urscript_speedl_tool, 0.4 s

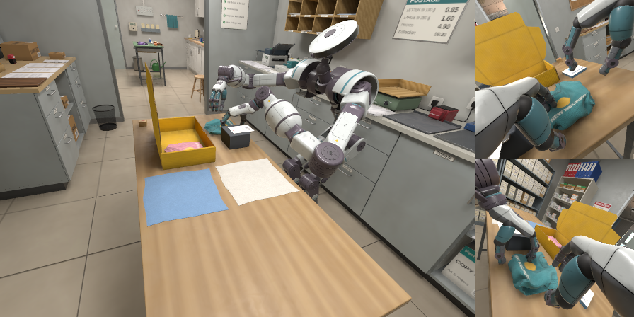R -83 432 1274, -2 94 -34, -39 -32 -87, 57, tips 21 19 153, 30 97 154, 6 97 155. L 5 497 1155, -20 97 15, 95 16 26, 65, tips 21 -15 154, 30 -101 155, 6 -101 154. Base. Camera 525, 4 52 86, 100 -7 0

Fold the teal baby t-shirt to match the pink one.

speedl(in_tool([0.059, -0.001, 0.008, 0.10, -0.09, 0.52]), a=5) # right
rq_move(123) # right
set_thumb([0.000, -0.004, 0.000]) # right
set_index([0.000, 0.005, 0.000]) # right
set_middle([0.000, 0.007, 0.000]) # right
speedl(in_tool([0.000, 0.000, 0.000, 0.00, 0.00, 0.00]), a=5) # left
rq_move(115) # left
set_thumb([0.000, -0.003, -0.003]) # left
set_index([0.000, 0.000, 0.000]) # left
set_middle([0.003, 0.000, 0.000]) # left
set_base([0.000, 0.000, 0.000])
